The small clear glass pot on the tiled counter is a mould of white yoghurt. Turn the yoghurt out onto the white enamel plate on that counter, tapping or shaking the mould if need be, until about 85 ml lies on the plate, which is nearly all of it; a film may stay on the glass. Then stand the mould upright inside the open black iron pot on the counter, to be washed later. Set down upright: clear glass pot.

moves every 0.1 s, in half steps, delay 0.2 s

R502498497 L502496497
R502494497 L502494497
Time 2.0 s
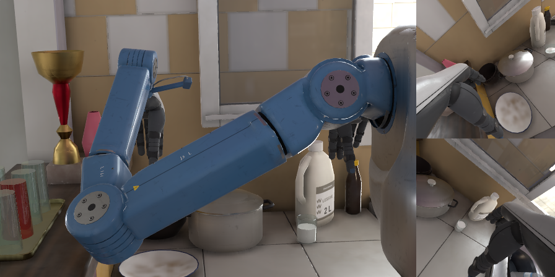C511 R591592648500600500497500600136t521485675i530648677m506649678r482650673l460647646e705531634 L463581619500600500504500400136t521515675i530352677m506351678r482350673l460353646e452583499

R501484498e497488501 L504484498e498484503
R503470499e497474501 L503470499e499470502
R503456499e497460501 L504456498e499454502
R504448498e497454501 L502448497e496448502
R502442497e497452501 L502440497e494446506
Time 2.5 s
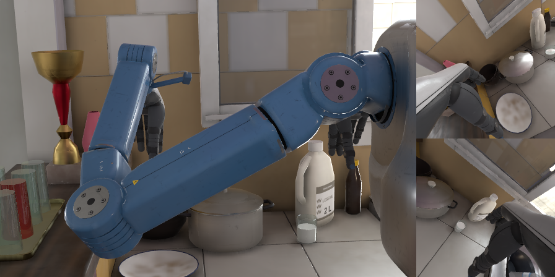C511 R591588648500600500497500600136t521485675i530648677m506649678r482650673l460647646e705529634 L463578619500600500504500400136t521515675i530352677m506351678r482350673l460353646e452581500

R502442497e496452500 L501440498e494446506
R502448497e496454500 L504446498e497448505
R502452497e497456501 L504452498e499450502
R502454497e497456501 L504452498e499452502
R502452497e497456501 L502452497e499452502
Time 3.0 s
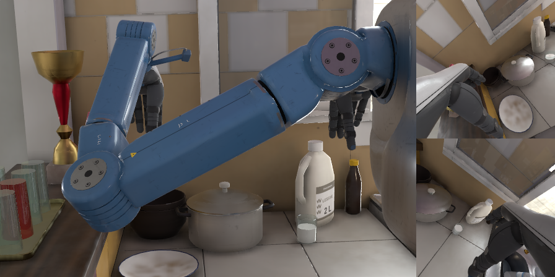C511 R591575648500600500497500600136t521485675i530648677m506649678r482650673l460647646e705517634 L464565619500600500504500400136t521515675i530352677m506351678r482350673l460353646e452568500

R503454499e497456501 L502452497e499452502
R503450499e497454501 L502450497e497450501
R504454498e497456501 L503452499e496450502
R502454497e497458501 L504454498e498452503
R502454497e496458500 L504452498e498452503
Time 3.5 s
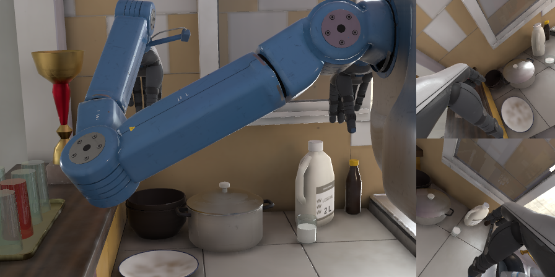C511 R591564648500600500497500600136t521485675i530648677m506649678r482650673l460647646e705505634 L463553619500600500504500400136t521515675i530352677m506351678r482350673l460353646e452557500

R501452498e496458500 L502452497e499452502
R504458498e497460501 L502458497e500454500
R504470498e497466501 L502468497e502462497
R502484497
hold
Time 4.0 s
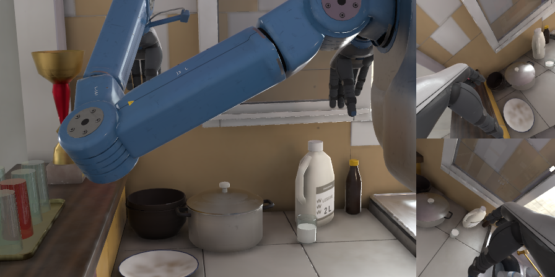C511 R591553648500600500497500600136t521485675i530648677m506649678r482650673l460647646e705492634 L463542619500600500504500400136t521515675i530352677m506351678r482350673l460353646e452544500

R502498497
hold
hold
hold
hold
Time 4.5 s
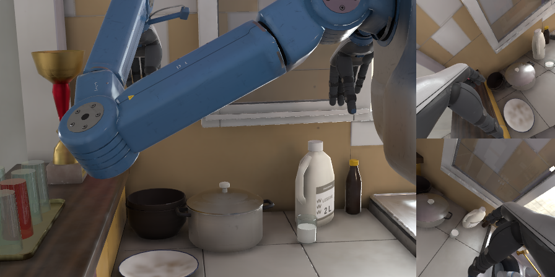C511 R591552648500600500497500600136t521485675i530648677m506649678r482650673l460647646e705491634 L463542619500600500504500400136t521515675i530352677m506351678r482350673l460353646e452544499

Li501500500r500505501
Li502500500m501500500r500533498l502518507
Li503500500m502500500r502581472l506560504
Lm503500500r503583436l510588472
Lr503552427l508568436
Lr501514456l504530442
L504496498i501500500r501501487l501502469
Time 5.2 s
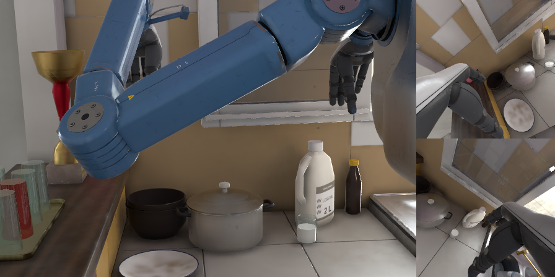C511 R591552648500600500497500600136t521485675i530648677m506649678r482650673l460647646e705491634 L463542619500600500504500400136t521516675i533352677m508351678r484439627l468433636e452544499

Lr500500497l500497491
L507500500t500498501i500505501m500502500r500499494l500499494
L522512506500504500500t500494501i500509501m500506500
L542528516500510500500t500491502i500511501m500509500
L562544529502514501500t500489501i500510500m500511500
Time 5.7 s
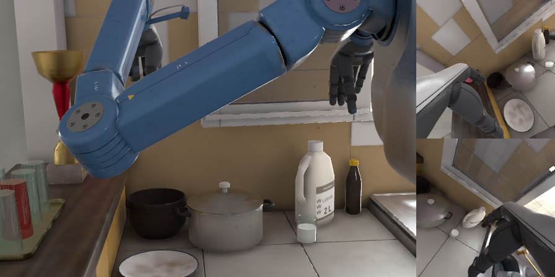C511 R591552648500600500497500600136t521485675i530648677m506649678r482650673l460647646e705491634 L464542619500600500504500400136t521515675i533355678m509352678r486443596l470444586e452544500

L576554537502516501500t500489501i500510500m500511500
L585562540503518499500i500510500m500511500
L588564540503518499500i500509500m500510500
L590566541504520498500t500499498i500504500m500505500
L590566541504520498500t500495499i500503500m500505500
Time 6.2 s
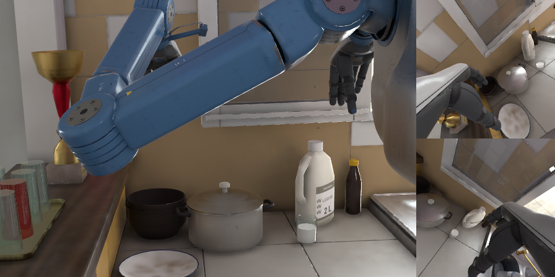C511 R591552648500600500497500600136t521485675i530648677m506649678r482650673l460647646e705491634 L478553627499600499492499400109t522499679i533371678m509367678r486443594l469445585e451543502

L589566542504518498500t500492500m500504500
L590566541505518499500t500497500i500503500
L590566541507518497500t500501500i500499500m501500500e518534551
L590566541507520497500t500499500i501500500m500501500e531552554
L589564542505520496500t500496500i500502500m500503500e539564559
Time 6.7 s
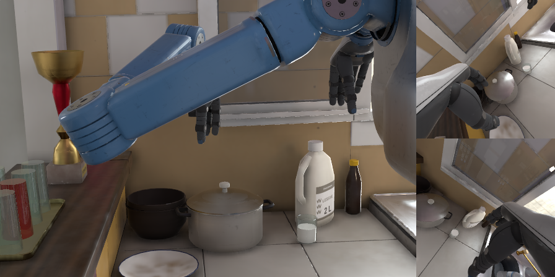C511 R591552648500600500497500600136t521485675i530648677m506649678r482650673l460647646e705491634 L500571638499600499476499403095t522493677i533377678m509376678r486443594l469445585e450541512

L589566542504520498500t500481500i499510500m500510499r500500497l501499497
L592566542504518498500t499500500i500500499m500499500r501500500l501500500
L592566542504518498500t500501499m500498500r500500501
L590566541507518497500t500507500i501494500m500495501
L589566542505520499500
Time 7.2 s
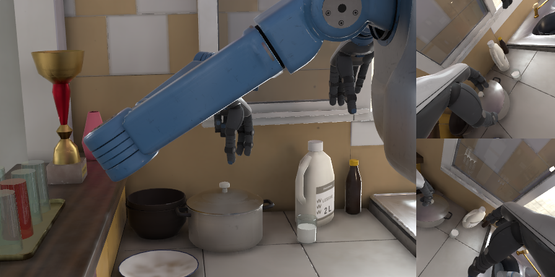C511 R591552648500600500497500600136t521485675i530648677m506649678r482650673l460647646e705491634 L521588649500600500460500408079t522483677i533383678m509382677r486443592l470444583e458554527

L589566542504520498500t500501500m500499500
L589566542504518498500
L590568541504518498500
L590566541505518499500
L589566542504520500500
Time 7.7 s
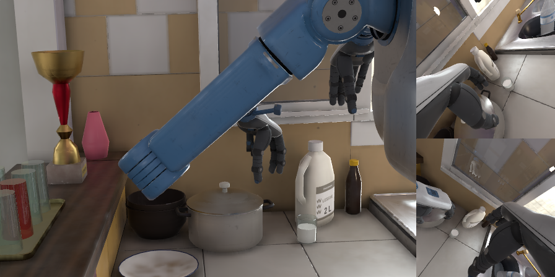C511 R591552648500600500497500600136t521485675i530648677m506649678r482650673l460647646e705491634 L543605660501600501445501416092t521490677i534377678m509377678r486443594l470445585e472568541

L587564541503518499500
L582558538504516498500e569536549
L570550531504514498500e560530539
L552538522504512498500
L535522516
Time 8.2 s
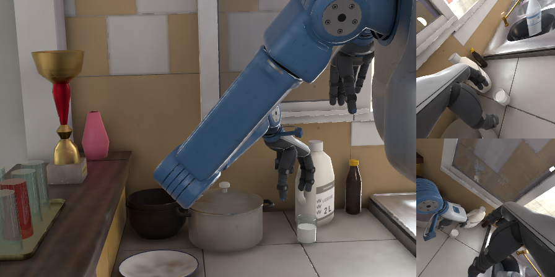C511 R591552648500600500497500600136t521485675i530648677m506649678r482650673l460647646e705491634 L566623672502600501432502427092t521490677i534377678m509377678r486443594l470445585e491578556

L517508506503502499500
L507502500
hold
hold
hold
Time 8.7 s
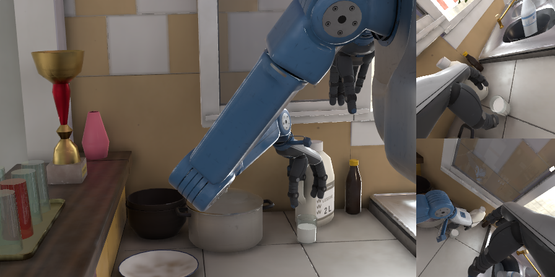C511 R591552648500600500497500600136t521485675i530648677m506649678r482650673l460647646e705491634 L572627674502600502429503430092t521490677i534377678m509377678r486443594l470445585e494580558

hold
L504496498
L505494496
hold
hold
hold
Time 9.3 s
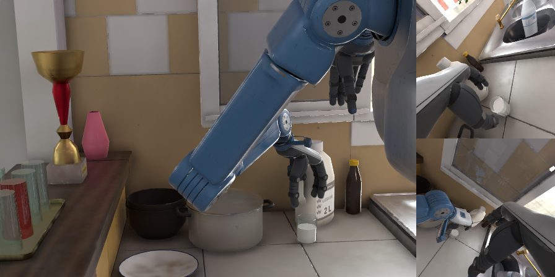C511 R591552648500600500497500600136t521485675i530648677m506649678r482650673l460647646e705491634 L572627674503600502429504430092t521490677i534377678m509377678r486443594l470445585e494580558

L501516498
L503534499
L502552497
L503556499
L501560498
L502558497t500498500i500502500m500502500
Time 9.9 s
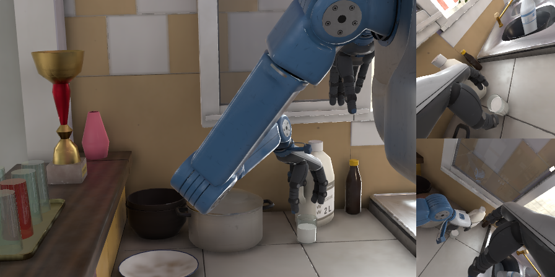C511 R591552648500600500497500600136t521485675i530648677m506649678r482650673l460647646e705491634 L572635674503600502429503430092t521490677i534377678m509377678r486443594l470445585e496582557

L500546496t500495500i500505500m500505500
L502534497t500495500
Lt500495500i500505500m500505500
L503504499t500501500i499500500m500501500
Lt500493500i499504500m500504500r500500498l500500499
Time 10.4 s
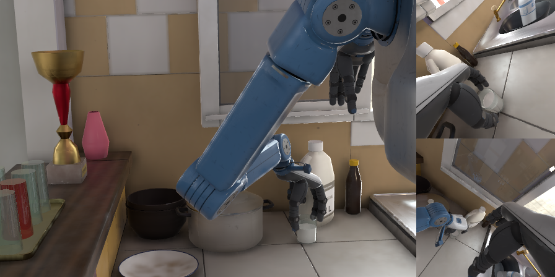C511 R591552648500600500497500600136t521485675i530648677m506649678r482650673l460647646e705491634 L572647674503600502429503430083t521486677i534381678m509381678r486443594l470445585e499584555

Lt500499500i500501500m500501500r500500499l500500499
Lt500496500i500505500m500505500l501500500
Lt500496500i500505500m500505500r500500501l500500501
Li500505500m500505500
Lt500496500i500505500m500505500
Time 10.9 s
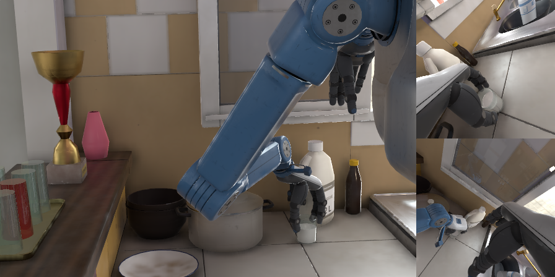C511 R591552648500600500497500600136t521485675i530648677m506649678r482650673l460647646e705491634 L572647675503600502429504430075t522482677i533386678m509386678r486443593l470445584e499584556

Lt500496500i500505500m500505500
L502498497t500496500i500505500m500505500
Lt500496500i500505500m500505500l501500500
Lt500496500i500505500m500505500
Lt500496500i500505500m500505500
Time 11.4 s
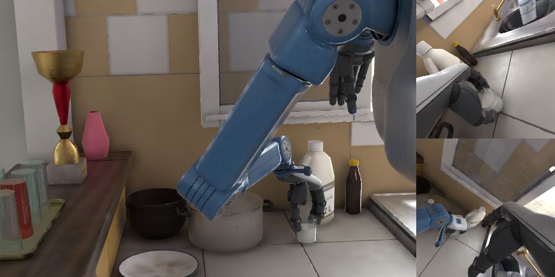C511 R591552648500600500497500600136t521485675i530648677m506649678r482650673l460647646e705491634 L572647675503600502429504430060t522475677i533394678m509394678r486443594l469444585e499584555

Lt499500500i500505500m500501500
Lt500494499i500503499m500503499r500500499l500500499
Lt501482496i499508498m500508497r500500496l500500497
Lt502470494i499512497m500513496l501500496
Lt503470493i499514497m500514496r500500496l501499496
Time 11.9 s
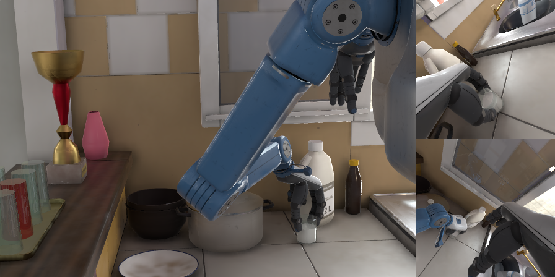C511 R591552648500600500497500600136t521485675i530648677m506649678r482650673l460647646e705491634 L572647675503600502429504430054t521473677i534398678m509398678r486443594l470444584e499584555

Lt503470493i498516497m500515496r500500496l501499496
Lr500500496
Lr500499496l501499497
Lr500499496l500499497
L501496498
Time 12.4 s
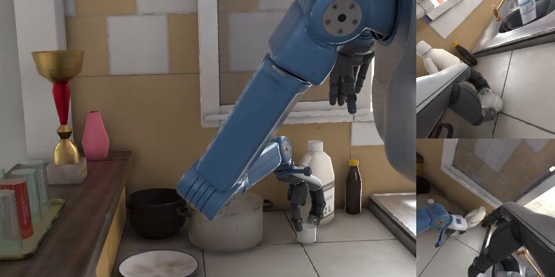C511 R591552648500600500497500600136t521485675i530648677m506649678r482650673l460647646e705491634 L572647675503600502429504430051t521471676i534399678m509399678r486443586l470443578e499584555

Lt503470493r500499496l500499497
hold
L501494498r500499497l500499497
Lr499498498l500499498
hold
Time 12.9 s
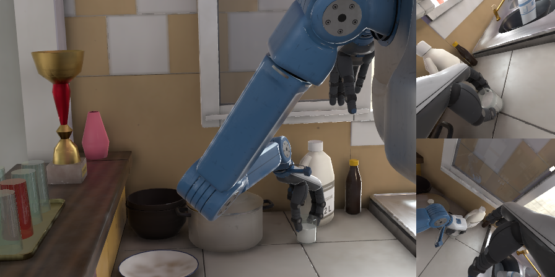C511 R591552648500600500497500600136t521485675i530648677m506649678r482650673l460647646e705491634 L572647675503600502429504430051t521471676i534399678m509399678r486442582l469442574e499584555

hold
L499476495r500498499
L493454489
L480438479502500501500
L467440461501502503500
L447458442502500504500
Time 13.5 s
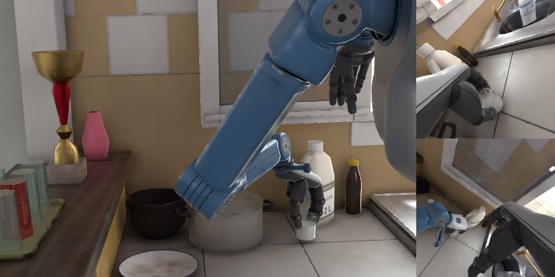C511 R591552648500600500497500600136t521485675i530648677m506649678r482650673l460647646e705491634 L571642674503600503429504430051t521471676i534399678m509399678r486439579l469441572e495582554

L429480424503500507500
L419496413503500507500
L417496414503500507500
L417496414502500508500e436460417
L415498416502500508500e438452418
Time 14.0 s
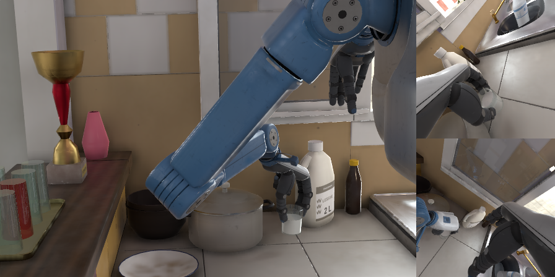C511 R591552647500600500497500600136t521485675i530648677m506649678r482650673l460647646e705491634 L555635658498600507429504430051t522471676i534399678m509399678r486439579l469441572e478575536

L413498419504500509500e436442421
L408498425504500509500
L403496432504500512500
L398496440504500512500
L394496452506498513500
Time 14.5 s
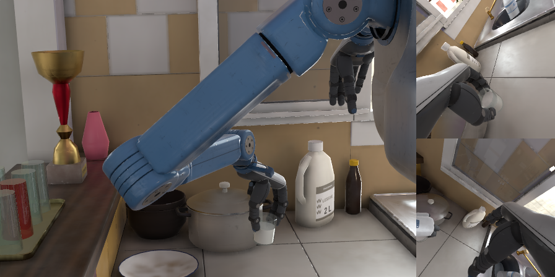C511 R591552648500600500497500600136t521485675i530648677m506649678r482650673l460647646e705491634 L535634640492599511429502430051t522471676i534399678m509399678r486439579l469441572e464563518

L390496461506498513500
L387496474508500514500
L386496484507500516500e465426481
L387496494508498517500e474438489
L388496500508498517500t502468492i498516496m499516495e479444496
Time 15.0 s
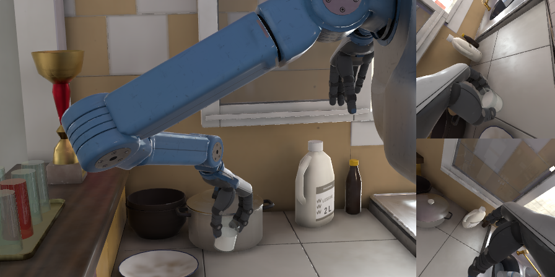C511 R591552648500600500497500600136t521485675i530648677m506649678r482650673l460647646e705491634 L508634630483597518429500429051t522471676i534399678m509399678r486439579l469441572e450540505

L388494507508498517500
L387494509508498517500
L388494511510498518500
L389496510510500518500
L397496508508500517500
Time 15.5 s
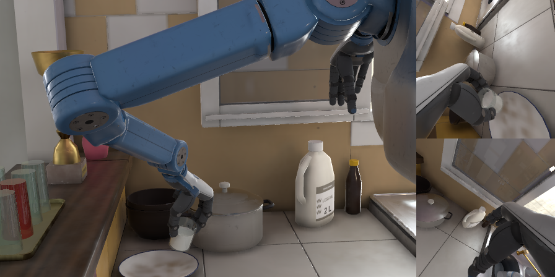C511 R591552648500600500497500600136t521485675i530648677m506649678r482650673l460647646e705491634 L478634631470592525430497428051t522471676i533399678m508399678r486439579l469441572e444524503

L410494506508498514500
L434494504507498511500
R504498498 L454494502
L478494498503500507500
hold
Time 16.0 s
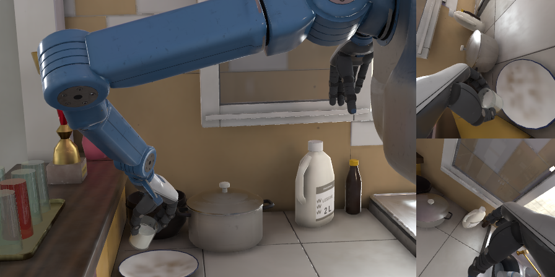C511 R591552648500600500497500600136t521485675i530648677m506649678r482650673l460647646e705491634 L453634634460586531431495428050t522471676i533399678m508399678r486439579l469441572e441515506

hold
hold
hold
hold
hold
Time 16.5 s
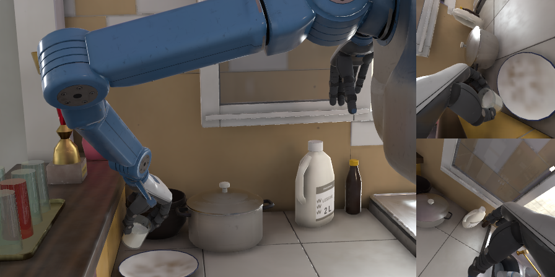C511 R591552648500600500497500600136t521485675i530648677m506649678r482650673l460647646e705491634 L450633634458585532431494428050t522471676i533399678m508399678r486439579l469441572e441515505

L506494494
L507494492
hold
hold
hold
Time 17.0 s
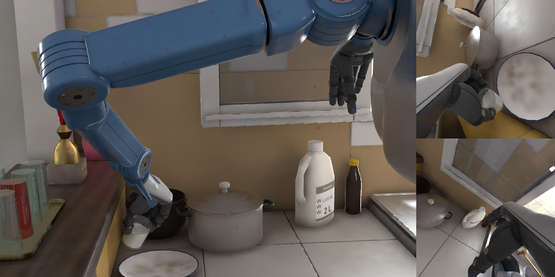C511 R591552648500600500497500600136t521485675i530648677m506649678r482650673l460647646e705491634 L450634634458585532431494428050t522471676i533399678m508399678r486439579l469441572e441515505

hold
hold
hold
hold
hold
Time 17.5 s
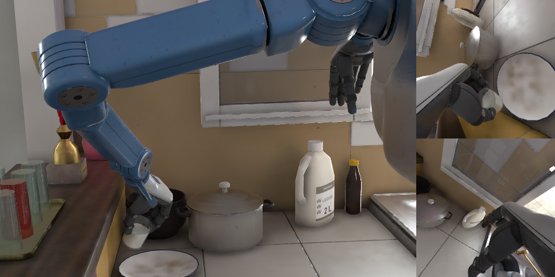C511 R591552648500600500497500600136t521485675i530648677m506649678r482650673l460647646e705491634 L450634634458585532431494428050t522471676i533399678m508399678r486439579l469441572e441515505

hold
hold
L509498494504500505500
L511502493509500512500
L514508488514500520500
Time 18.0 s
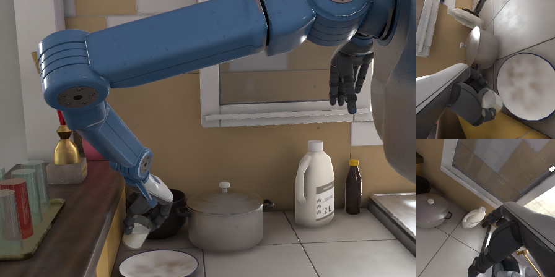C511 R591552648500600500497500600136t521485675i530648677m506649678r482650673l460647646e705491634 L450633634458585532431494428050t522471676i533399678m508399678r486439579l469441572e441515505

L513508487518498525500e558628423
L514510485520498529500e572634424
L514510488519500530500e585634430
L516512489519500530500e595630436
L518512490521500531500e603624443
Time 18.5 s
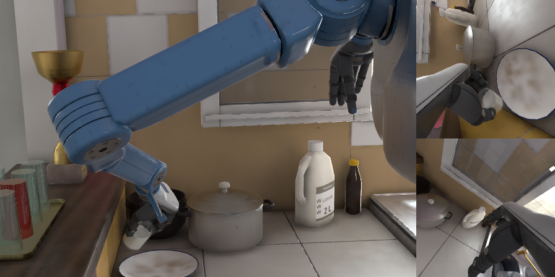C511 R591552648500600500497500600136t521485675i530648677m506649678r482650673l460647646e706491634 L452635633445573541433491426050t522471676i533399678m508399678r486439579l469441572e452539489

L517514487521500531500e610616450
L520510486521500531500e619610455
L517506487521500531500
L519506488521500531500
L518504490521500531500
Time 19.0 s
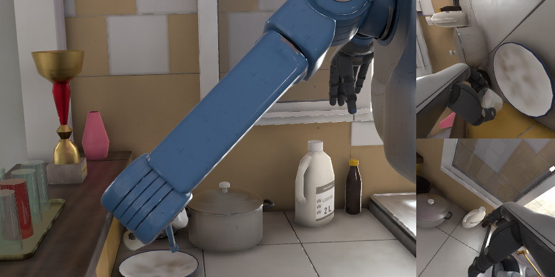C511 R591552648500600500497500600136t521485675i530648677m506649678r482650673l460647646e705491634 L454637631430550551436487424050t522471676i533399678m508400678r486439579l469441572e477567474

L519506488521500531500
L517504487521500531500
L517502487521500531500
L518498490522500532500
L518498490522500532500
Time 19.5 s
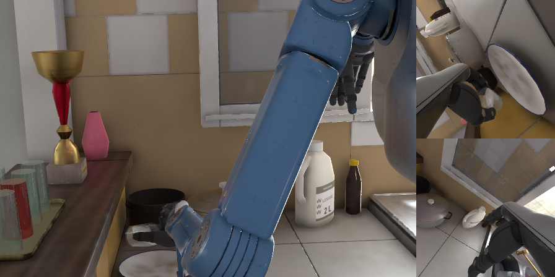C511 R591552648500600500497500600136t521485675i530648677m506649678r482650673l460647646e705491634 L457637629420518558440484422050t522471676i533399678m508400678r486439579l469441572e517591468

L517492492521498534500
L513488489521498534500
L515478490523498535500
L512466491523498535500e575520553
L511450493523498535500e538512537
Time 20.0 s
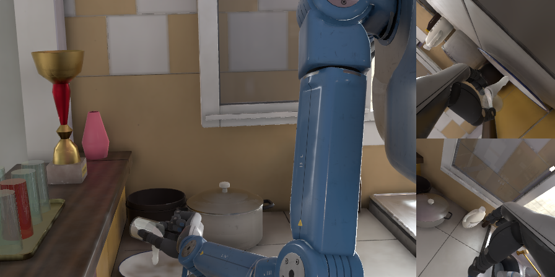C511 R591552648500600500497500600136t521485675i530648677m506649678r482650673l460647646e705491634 L461634627420484558444482419050t522471676i533399678m508400678r486439579l469441572e551602479

L506438494523498535500e507508523
L506436494523498535500e500508523
L508434495523500535500e497508528
L508438495522500532500e489506526
L507446497522500530500e481504524
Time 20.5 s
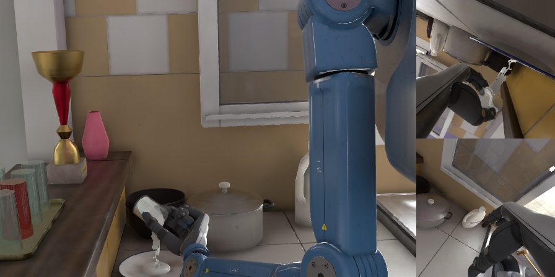C511 R591552648500600500497500600136t521485675i530648677m506649678r482650673l460647646e705491634 L463621626428454552449483415050t522471676i533399678m508400678r486439579l469441572e555603483

L504456498516498524500
L502468497513500517500
L504478498507500511500
hold
hold
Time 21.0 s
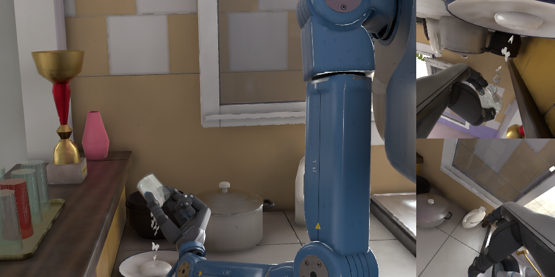C511 R591552648500600500497500600136t521485675i530648677m506649678r482650673l460647646e705491634 L465608624441432543453485413050t522471676i533399678m508400678r486439579l469441572e552604488

hold
hold
hold
hold
hold
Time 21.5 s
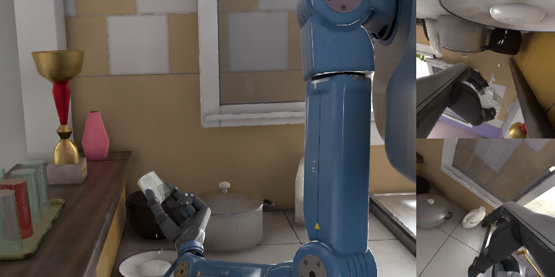C511 R591552648500600500497500600136t521485675i530648677m506649678r482650673l460647646e705491634 L465607624443430543453485413050t522471676i533399678m508400678r486439579l469441572e552604489

hold
hold
hold
hold
hold
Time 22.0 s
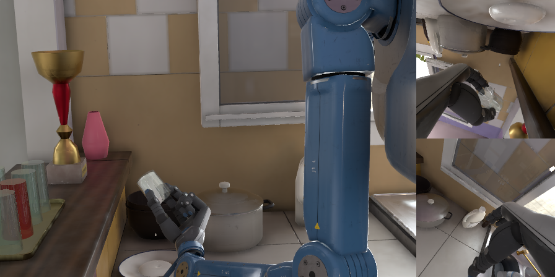C511 R591552648500600500497500600136t521485675i530648677m506649678r482650673l460647646e705491634 L465607624443430543453485413050t522471676i533399678m508400678r486439579l469441572e552605489

hold
hold
hold
hold
hold
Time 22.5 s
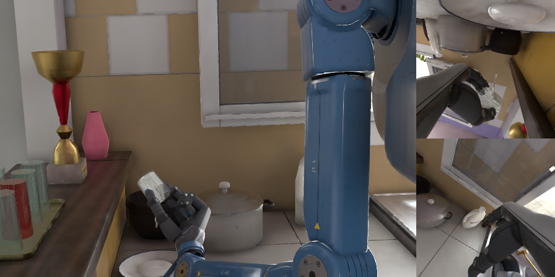C511 R591552648500600500497500600136t521485675i530648677m506649678r482650673l460647646e705491634 L465607624443430543453485413050t522471676i533399678m508400678r486439579l469441572e552604489

hold
hold
hold
hold
hold
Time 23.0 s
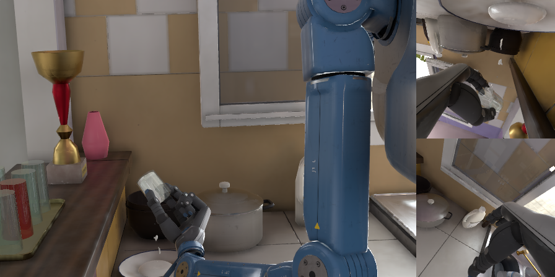C511 R591552648500600500497500600136t521485675i530648677m506649678r482650673l460647646e705491634 L465607624443430543453485413050t522471676i533399678m508400678r486439579l469441572e552604489

hold
hold
hold
hold
L500498500
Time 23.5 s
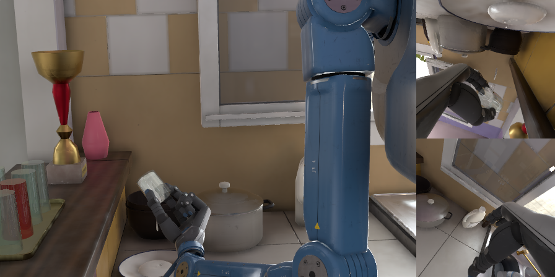C511 R591552648500600500497500600136t521485675i530648677m506649678r482650673l460647646e705491634 L465607624443430543453485413050t522471676i533399678m508400678r486439579l469441572e552604489

hold
hold
hold
hold
hold
